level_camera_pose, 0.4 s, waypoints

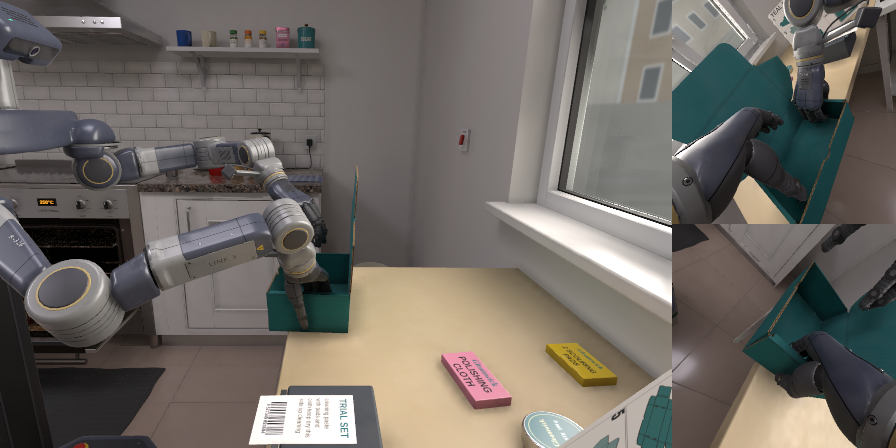R -56 386 702, 14 98 -10, 4 10 99, 4, tips 16 42 123, 21 61 124, 5 61 124, -13 61 120, -27 61 109. L -87 271 851, 13 98 -11, -73 17 66, 96, tips 15 12 123, 21 -106 124, 4 -107 125, -13 -107 122, -28 -101 104. Base. Camera 1231, 0 26 97, 100 -1 0
R486597425514598490504510599004t500500500i500500500m500500500r500500500l500500500 L478568463513598489427517566096t500500500i500500500m500500500r500500500l500500500 B500500500

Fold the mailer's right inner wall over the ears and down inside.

R487597426514599490504510599000t502529484i499485495m500494498r501494497l500501500 L479568463513598489427517566096r500499500l499496498 B551537500
